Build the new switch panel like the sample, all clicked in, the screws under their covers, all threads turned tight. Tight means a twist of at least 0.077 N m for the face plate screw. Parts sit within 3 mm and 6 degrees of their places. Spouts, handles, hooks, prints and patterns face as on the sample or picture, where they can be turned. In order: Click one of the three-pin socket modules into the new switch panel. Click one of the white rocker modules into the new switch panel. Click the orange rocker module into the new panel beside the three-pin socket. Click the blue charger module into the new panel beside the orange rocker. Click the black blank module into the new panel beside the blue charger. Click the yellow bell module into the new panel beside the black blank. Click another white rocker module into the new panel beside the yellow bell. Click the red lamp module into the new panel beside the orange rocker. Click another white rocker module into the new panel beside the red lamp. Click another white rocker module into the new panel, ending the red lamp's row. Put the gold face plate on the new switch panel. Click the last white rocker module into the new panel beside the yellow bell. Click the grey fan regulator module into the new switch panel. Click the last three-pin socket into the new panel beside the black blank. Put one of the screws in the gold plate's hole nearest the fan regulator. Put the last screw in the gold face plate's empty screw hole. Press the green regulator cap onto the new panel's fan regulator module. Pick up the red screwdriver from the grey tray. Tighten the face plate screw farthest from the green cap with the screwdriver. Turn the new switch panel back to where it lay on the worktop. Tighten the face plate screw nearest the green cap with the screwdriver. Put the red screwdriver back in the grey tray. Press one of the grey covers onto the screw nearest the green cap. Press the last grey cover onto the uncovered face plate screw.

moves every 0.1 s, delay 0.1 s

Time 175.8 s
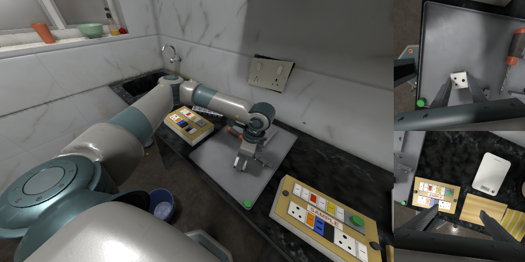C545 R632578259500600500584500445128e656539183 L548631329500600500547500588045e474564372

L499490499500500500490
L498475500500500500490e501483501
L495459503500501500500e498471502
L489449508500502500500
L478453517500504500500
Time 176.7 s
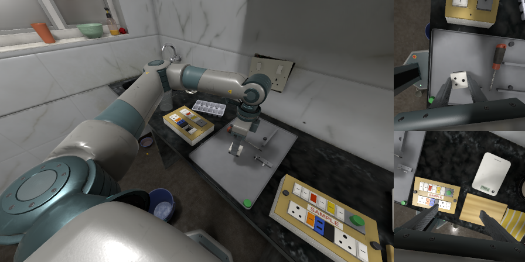C545 R632577259500600500584500445128e656539183 L538612338500600500552500585045e461551374

L446499545500507501500
L446499545500507501500e436500494
L446500545500507500500
L445499545500507500500
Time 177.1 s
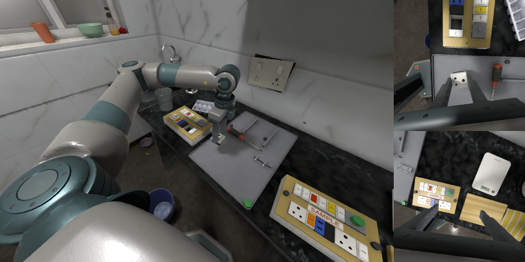C545 R632577259500600500584500445128e656539183 L521611353500600500559500581045e439552374

L445499544501508500500
L445499545501508501500
L446500545501508501500
L451504541500507501500
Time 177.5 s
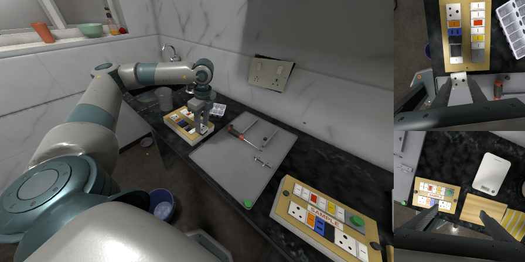C545 R632578259500600500584500445128e656539183 L503611368500600500566500575045e418553369

L459510533500506500500e467503486
L472512523501505500500e477502490
L484509512
hold
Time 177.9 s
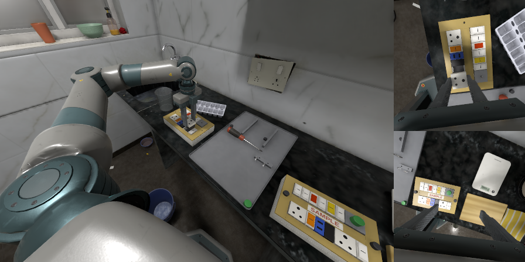C545 R632578259500600500584500445128e657539183 L489614380500600499571500570045e406554364

hold
hold
hold
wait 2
L501499499
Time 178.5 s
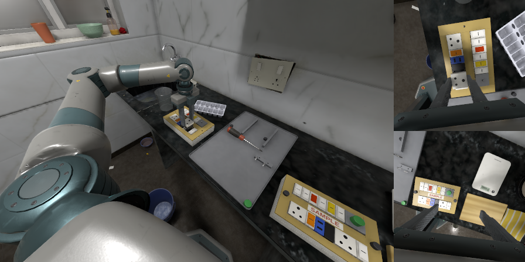C545 R632577259500600500584500445128e656539183 L487615381500600500572500569045e404554364

hold
hold
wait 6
L500504499
L500510499
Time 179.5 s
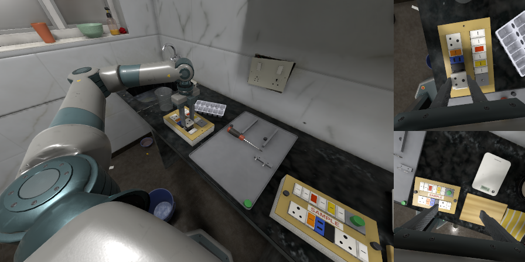C545 R632578259500600500584500445128e656539183 L488615381500600500572500569045e405554364

L500516499
L500518499
L499513499
L499507499
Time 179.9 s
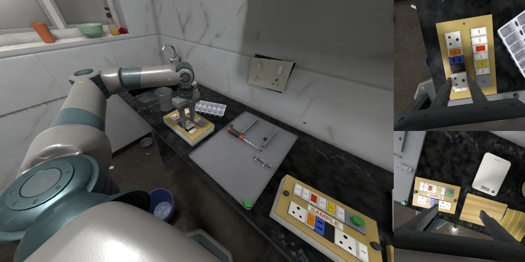C545 R632578259500600500584500445128e656539183 L488620381500600500572500569045e405556364

hold
hold
hold
L500505499
L500509499
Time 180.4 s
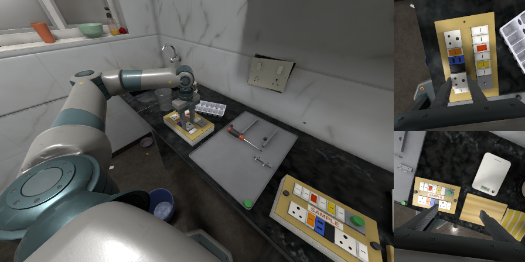C545 R632578259500600500584500445128e656539183 L488622381500600500572500569045e404556364

L499509499
L499505499
hold
hold
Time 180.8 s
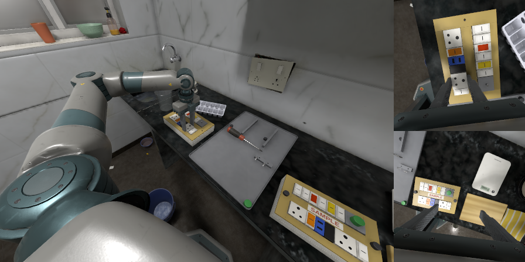C545 R632578259500600500584500445128e656539183 L488624381500600500572500569045e404558364

hold
L500499499499500500500
hold
L500499499500500500512
hold
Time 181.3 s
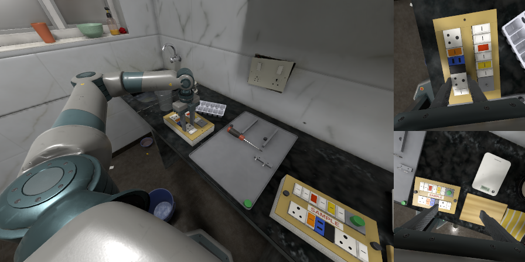C545 R632577259500600500584500445128e657539183 L488624381500600499572501569051e405558364

hold
L499493499
L499487499
L499487499
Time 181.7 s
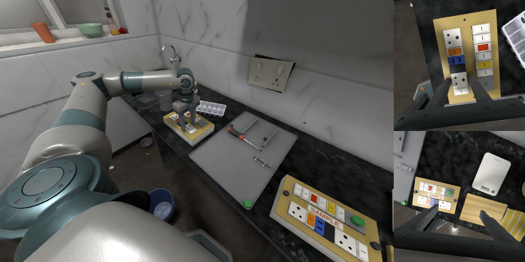C545 R632578259500600500584500445128e656539183 L488624381500600500572500569057e405558364

L500491499
hold
hold
hold
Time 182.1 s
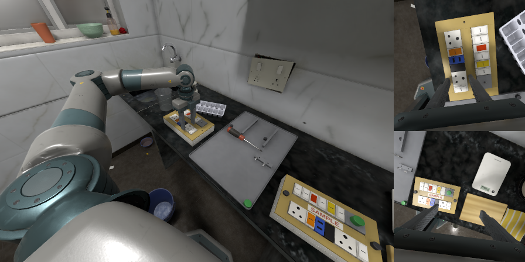C545 R632578259500600500584500445128e656539183 L488621381500600500572500569057e405556364

L499499499500500500460
L499499499500500500460
L499499499500500500475
hold
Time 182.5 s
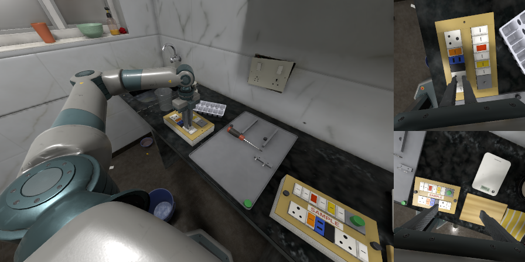C545 R632578259500600500584500445128e656539183 L488621381500600500572500569014e405556364

L500500499
L500507499
L500515499
L499522499
L499523499
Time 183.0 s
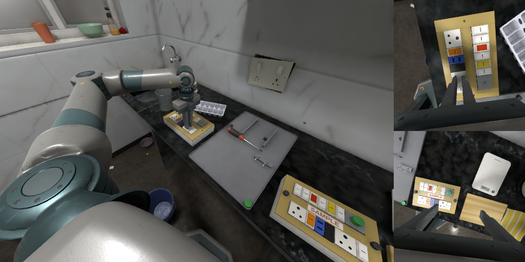C545 R632578259500600500584500445128e656539183 L488623381500600500572500569014e405557364

L499523499
hold
hold
hold
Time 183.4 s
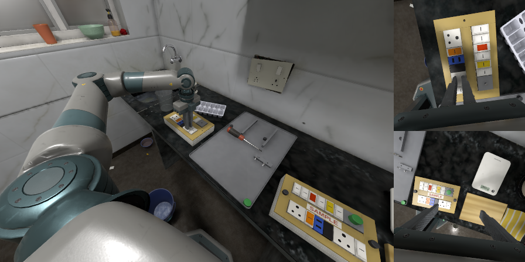C545 R633578260500600500584500445128e657540185 L488624383500600501572500569014e405558366

hold
hold
L498510499
L499497499
L501483498500498500500
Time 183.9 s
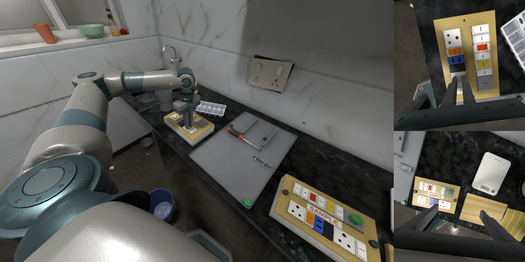C545 R633578260500600500584500445128e657540185 L488623383500600500572500569014e406558366

Re500499501 L506472495500495500509e505486503
L521470486500490499500
L538479477500485500500
L551491470500482500500
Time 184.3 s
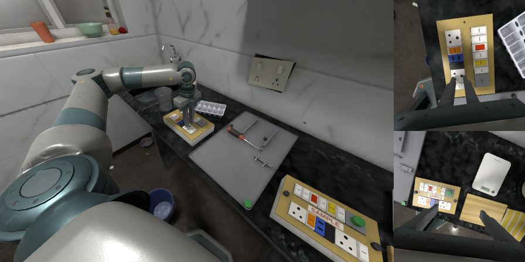C545 R632577259500600500584500445128e657539183 L490617380500600500569500573023e407555365

L558497469500481500500
L559499468500481500500
L559499467500481500500e562498516
L559499467500481500500
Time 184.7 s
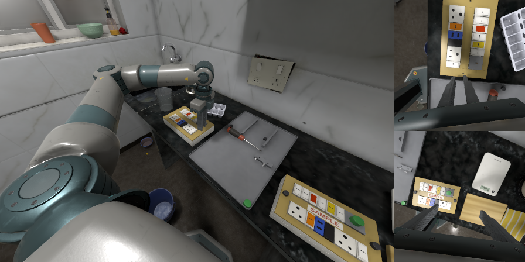C545 R632578259500600500584500445128e656539183 L508615370500600500552501585023e424555371

L559499467500480499500
L559499467500480499500
L559500468500480499500
L559500468500481499500
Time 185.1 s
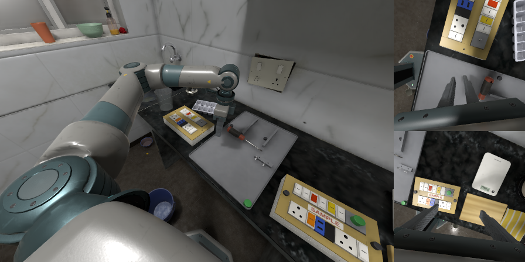C545 R632577259500600500584500445128e656539183 L528614360499600500531500595023e445553374

L559500468500481500500
L559501467500481500500
L558503468500480499500
L556511469501480499500
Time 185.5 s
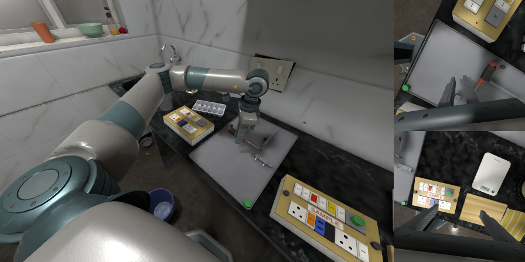C545 R632577259500600500584500445128e656539183 L548614349499600499509501600023e468553373

L551519472501481499500
L538529478500485499500e540516487
L524532486500490499500e524517491
L510525494
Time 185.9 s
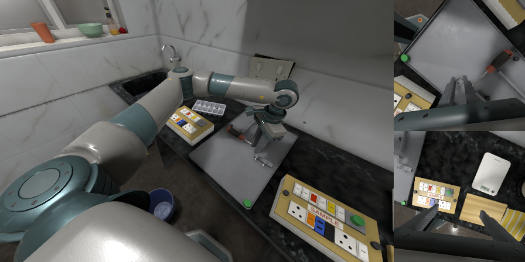C545 R632577259500600500584500445128e656539183 L566620339499600500488500599023e486557369

hold
hold
L499500499
hold
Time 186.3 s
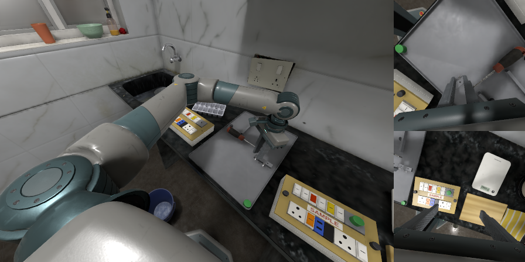C545 R632578259500600500584500445128e656539183 L569627338500600500483500599023e489560367

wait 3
L498499500
hold
L498499500
L498499500
hold
hold
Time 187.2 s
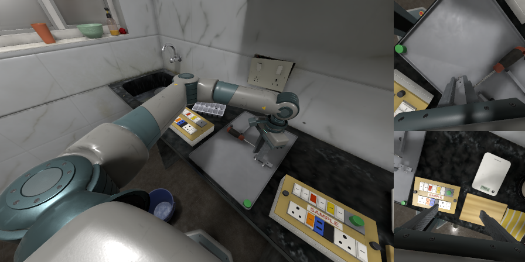C545 R632578259500600500584500445128e656539183 L568627338500600500484500599023e489560368

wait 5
L500504500500499500500
L501509500
L501513500
L500512500500500499500
L499508500
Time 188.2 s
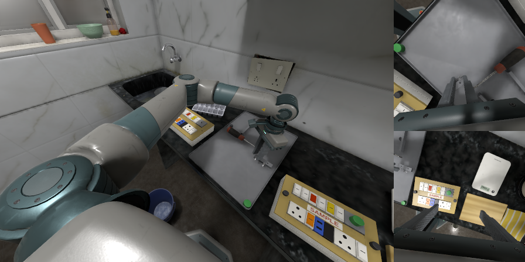C545 R632578259500600500584500445128e656539183 L569630338499600500483500598023e489562367

hold
hold
hold
L499499499500500500477
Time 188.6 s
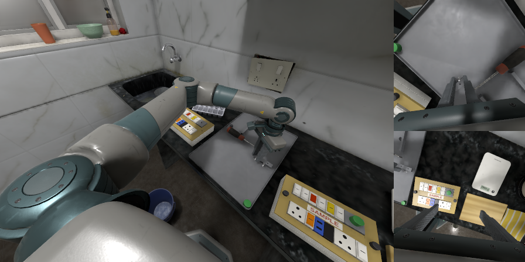C545 R632578259500600500584500445128e656539183 L569632338500600500483500599023e489563367

hold
hold
hold
L499491500
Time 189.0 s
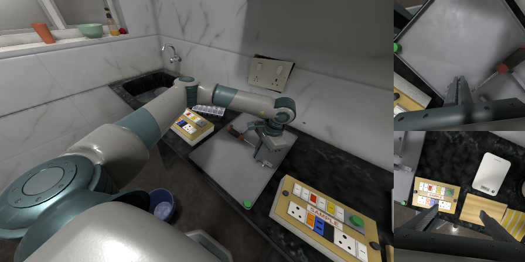C545 R632578259500600500584500445128e656539183 L569632338500600500483500599007e489563367

L499477500
L496461502500499500500
L491450504500496500500
L479453511500491500500
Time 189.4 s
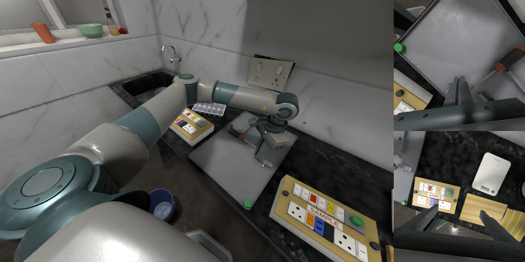C545 R632578259500600500584500445128e656539183 L569628338500600500483500599007e489560368

L464466519500486500500
L451481527500483501500
L444491531500481501500
L442496533500481501500
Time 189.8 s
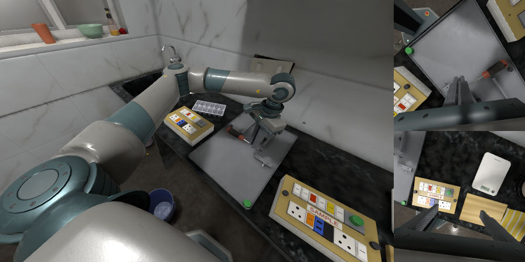C545 R632578259500600500584500445128e656539183 L559614344500600500470500595007e479553371

L441499532500481500500
L441499532500481500500
L441499532500481500500
L442499533500481501500e439500500
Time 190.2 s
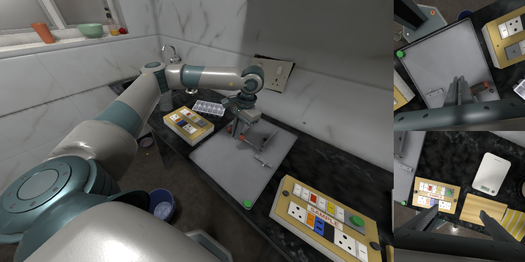C545 R632578259500600500584500445128e656539183 L543613353500600500452500588007e458553374

L442500533500481501500e441498496
L442500532500481501500
L442501532500480500500
L448505529500481500500
